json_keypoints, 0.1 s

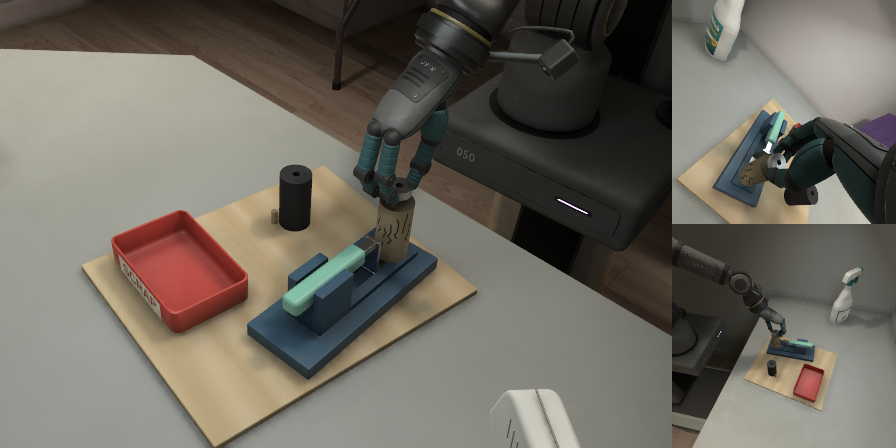R 475 44 872, -2 0 -100, 98 -21 -2, 16, tips 13 25 104, 20 53 105, 5 53 105. Camera 918 315 1259, -61 -46 -65, -64 76 6
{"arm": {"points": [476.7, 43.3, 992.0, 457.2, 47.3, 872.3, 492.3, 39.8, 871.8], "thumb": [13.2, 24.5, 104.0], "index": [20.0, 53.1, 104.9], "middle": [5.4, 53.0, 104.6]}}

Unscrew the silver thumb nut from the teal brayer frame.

{"arm": {"points": [477.3, 41.1, 992.9, 465.7, 39.4, 873.0, 486.3, 43.4, 872.8], "thumb": [14.1, 39.6, 98.9], "index": [18.4, 44.5, 102.0], "middle": [5.2, 45.4, 101.8]}}
